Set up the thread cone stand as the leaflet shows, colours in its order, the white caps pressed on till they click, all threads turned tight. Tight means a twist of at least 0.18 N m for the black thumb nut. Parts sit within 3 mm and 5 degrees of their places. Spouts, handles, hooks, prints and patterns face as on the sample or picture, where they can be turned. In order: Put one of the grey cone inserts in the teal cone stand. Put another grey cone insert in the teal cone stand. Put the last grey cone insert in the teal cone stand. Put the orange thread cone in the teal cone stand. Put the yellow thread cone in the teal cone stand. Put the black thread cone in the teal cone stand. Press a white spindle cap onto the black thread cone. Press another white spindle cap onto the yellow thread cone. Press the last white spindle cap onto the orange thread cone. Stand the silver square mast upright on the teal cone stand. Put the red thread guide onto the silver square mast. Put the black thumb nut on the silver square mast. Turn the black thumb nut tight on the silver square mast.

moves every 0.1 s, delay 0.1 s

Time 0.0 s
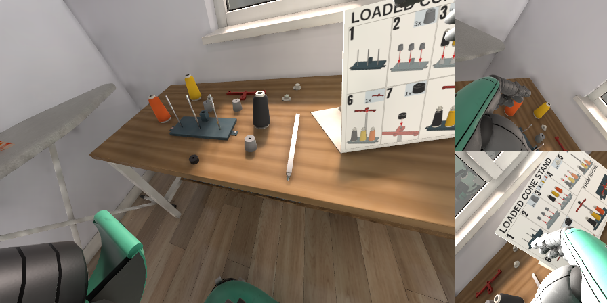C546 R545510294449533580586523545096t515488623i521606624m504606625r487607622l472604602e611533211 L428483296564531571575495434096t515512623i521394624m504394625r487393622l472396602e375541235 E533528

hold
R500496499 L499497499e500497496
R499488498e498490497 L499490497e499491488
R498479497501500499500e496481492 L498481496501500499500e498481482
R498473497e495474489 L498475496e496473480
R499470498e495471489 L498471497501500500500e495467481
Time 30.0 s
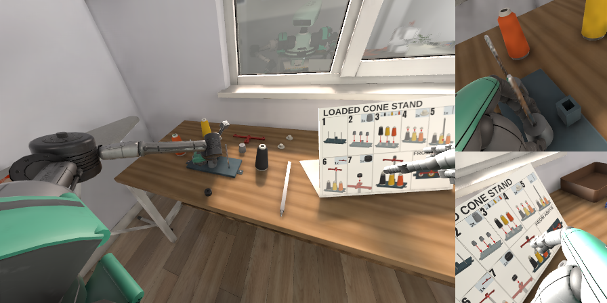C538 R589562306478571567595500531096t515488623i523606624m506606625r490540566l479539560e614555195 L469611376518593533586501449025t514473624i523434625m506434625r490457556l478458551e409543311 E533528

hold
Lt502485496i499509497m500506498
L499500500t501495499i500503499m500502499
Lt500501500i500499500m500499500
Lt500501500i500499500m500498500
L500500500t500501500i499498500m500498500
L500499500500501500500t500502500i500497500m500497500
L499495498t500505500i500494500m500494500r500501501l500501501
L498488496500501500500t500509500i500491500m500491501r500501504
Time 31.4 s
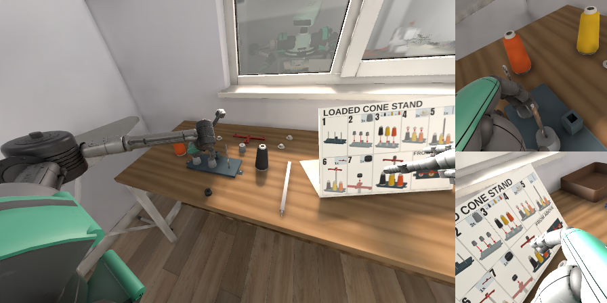C538 R589563306478571567595500531096t515488623i523606624m506606625r490540566l479539560e614555195 L469593376522592532581501441047t515484624i524422625m506423625r490459564l478460556e403539307 E533528

L518465524500510500500r500500502l500500502
L526474527500508500500
L532484526501505499500l501500502e526496518
L538498524501503499500e534498521
L540509522501502499500e537502520
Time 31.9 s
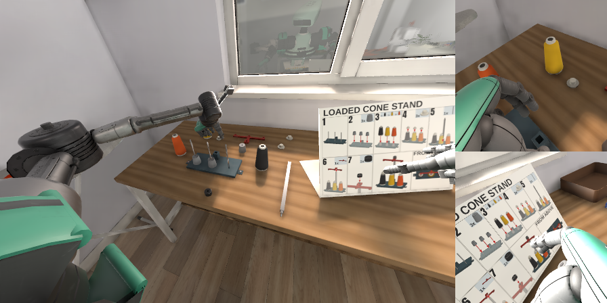C538 R589563306478571567595500531096t515488623i523606624m506606625r490540566l479539560e614555195 L483582388527592529573500431047t515484624i524422625m506422625r490459566l479461558e414537314 E533528

L539520519501502499500l500500501e536507517
L535525517501502499500
L527527513
L519525510501501500500
L511519506501502500500
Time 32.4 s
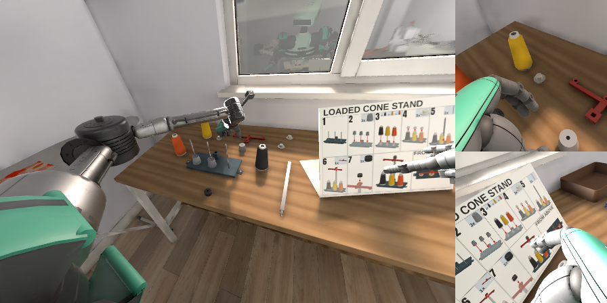C538 R589563306478571567595500531096t515488623i523606624m506606625r490540566l479539560e614555195 L499594396528592529571500429047t515484624i524422625m506422625r490459566l478461559e430541321 E533528

L505513503
L501506502
hold
hold
L500500499
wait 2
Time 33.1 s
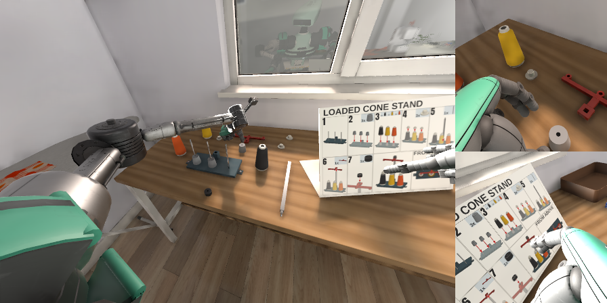C538 R589563306478571567595500531096t515488623i523606624m506606625r490540566l479539560e614555195 L501597397529591529570501428047t515484624i524422625m506422625r490459566l478461559e432543321 E533528

L502506502t500503500i500497500m500497500
L504513504
L506521507
L508524508
L508526508e516508502
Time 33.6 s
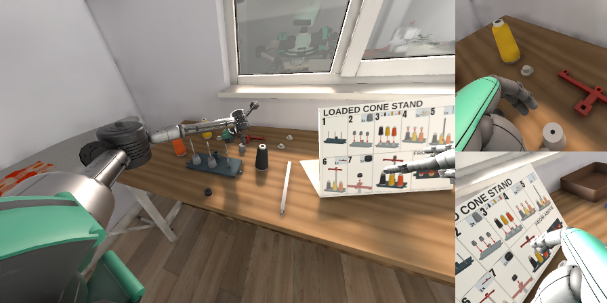C538 R589563306478571567595500531096t515488623i523606624m506606625r490540566l479539560e614555195 L503605400529592528570500428053t515487624i524420625m506419625r490459566l478461559e436546322 E533528

L508524507e515507501
L506519506e513506501
L504513504
L502506502
hold
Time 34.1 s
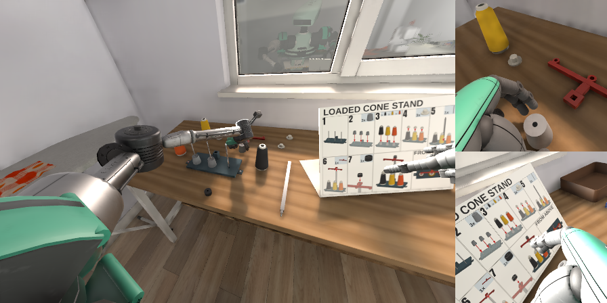C538 R589562306478571567595500531096t515488623i523606624m506606625r490540566l479539560e614555195 L505614402529591529570500428053t515487624i524420625m506419625r490459566l478461559e442549322 E533528

hold
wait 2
Lt500494500i500506500m500506500
Lt500488500i500511500m500511500
Lt500488500i500512500m500512500
Lt500489500i500512500m500512500
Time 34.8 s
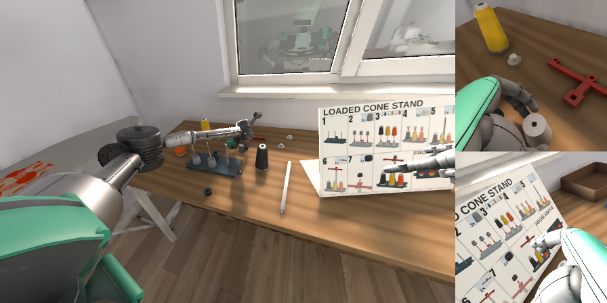C538 R589562306478571567595500531096t515488623i523606624m506606625r490540566l479539560e614555195 L506614402529591529570500428034t515477624i524429626m506429625r490459566l478461559e442549322 E533528

Lt500492500i500506500m500505500
Lt500502500i500501500m500501500
Lt501494498i499503499m500503498r500500499l501500499
Lt501485496i498508498m500507497r500500497l501500497
Lt502479494i498510497m500509496
